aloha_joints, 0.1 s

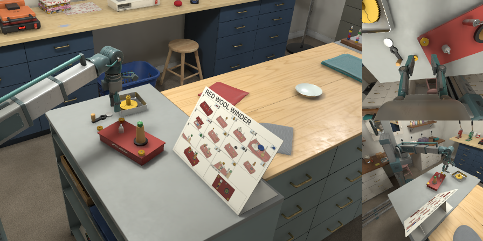R joints 53 99 131 131 0 -99 22, 478 -569 130, -1 0 -100, -97 -26 0, 40. Torso joints 635. Base. Camera -911 -515 986, 80 -20 -56, -22 -98 4
[0.924, 1.728, 0.131, 0.131, -0.003, -1.733, 0.387, 0.41, 0.635, 0.000, 0.000, 0.000]

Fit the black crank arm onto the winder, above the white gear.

[0.844, 1.683, 0.135, 0.135, 0.005, -1.685, 0.312, 0.41, 0.635, 0.000, 0.000, 0.000]
